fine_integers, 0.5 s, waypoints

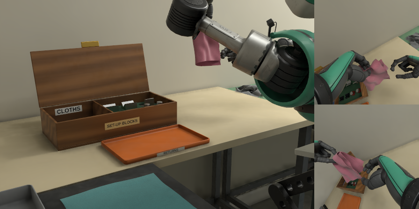R 536 -21 241, -1 98 -19, 100 -1 -6, 19, tips 15 30 124, 23 65 125, 6 65 125, -10 40 66, -22 40 59. L 559 72 345, 0 -19 -98, -100 0 0, 0, tips 17 -42 123, 23 -57 124, 6 -56 124, -10 -43 56, -22 -42 51. Base. Camera -514 946 434, 82 -50 -27, -52 -85 -1
53620,-2094,24065,-13786,-13054,-10667,1936,1533,3042,12358,2349,6469,12522,633,6487,12487,-984,4005,6585,-2150,3953,5906,55942,7184,34452,21177,-21258,1960,7,1675,-4161,12264,2345,-5694,12449,642,-5643,12434,-983,-4275,5590,-2227,-4228,5056,0,0,0

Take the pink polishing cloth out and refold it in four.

53809,2126,23820,-14026,-12808,-10383,2173,1518,2777,12389,2349,6560,12580,629,6511,12513,-987,4014,6669,-2132,3963,5949,55941,7187,34468,21173,-21255,1967,0,1718,-5481,11707,2200,-4891,12140,585,-4923,12081,-1033,-4283,5611,-2195,-4235,5044,-4,-5,2
